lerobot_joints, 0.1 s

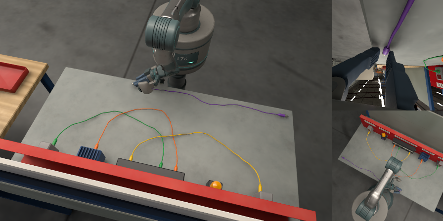R joints 22 72 138 58 -62 49, 227 -281 885, -13 -76 -64, 93 -32 20, 21. Torso joints 376. Base. Camera 1013 -211 1917, -50 7 -86, 10 100 2
{"j1.pos": 21.9, "j2.pos": 72.4, "j3.pos": 138.0, "j4.pos": 58.3, "j5.pos": -62.3, "j6.pos": 49.0, "grip.pos": 23, "t1.pos": 376.0, "forward.pos": 0.0, "left.pos": 0.0, "turn_left.pos": 0.0}

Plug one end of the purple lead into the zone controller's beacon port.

{"j1.pos": 22.0, "j2.pos": 73.5, "j3.pos": 137.1, "j4.pos": 57.9, "j5.pos": -62.5, "j6.pos": 49.3, "grip.pos": 23, "t1.pos": 376.1, "forward.pos": -0.1, "left.pos": 0.0, "turn_left.pos": 0.0}
